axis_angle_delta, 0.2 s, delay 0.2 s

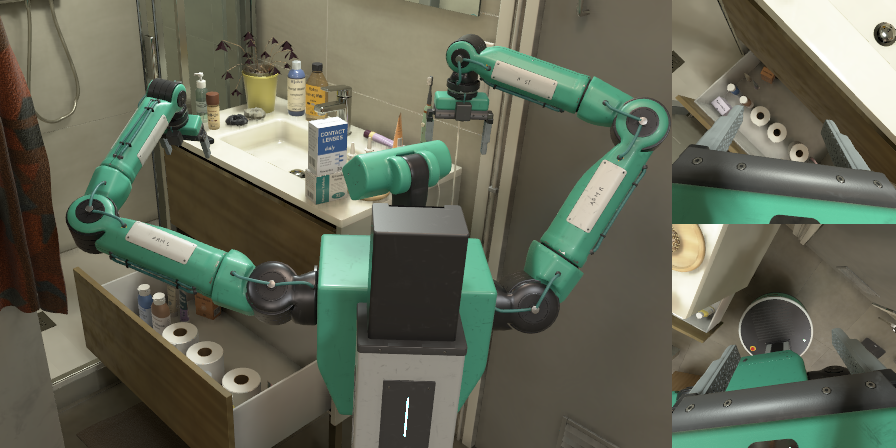R 367 -128 818, 0 0 -100, 0 -100 0, 110. L 594 519 694, 49 -8 -87, -16 -99 1, 94. Camera -1128 129 1424, 88 0 -48, 2 -100 3

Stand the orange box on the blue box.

right position: 0.0 0.0 0.0
left position: 3.2 6.8 -6.9; rotation: 0.02 -0.05 -1.00 4.7
